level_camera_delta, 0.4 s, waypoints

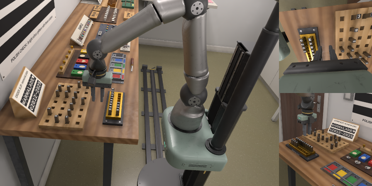R -107 603 733, 1 100 0, -100 1 0, 23. Base. Camera 687, 7 60 79, 99 -11 0

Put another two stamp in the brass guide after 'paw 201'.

R353500464500499501500 B500500500
